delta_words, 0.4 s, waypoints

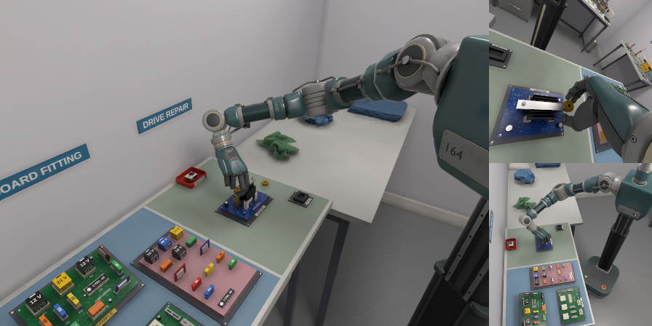R -18 579 773, 0 100 1, 54 1 -84, 31, tips 15 23 124, 23 70 125, 6 70 125, -10 40 66, -21 39 59. Base. Camera 681, 0 53 85, 100 -1 0

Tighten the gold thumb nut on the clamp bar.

R right 0 tipaway 0 close 11t500506500i500495500m500496500r500500500l500500500 B500500500
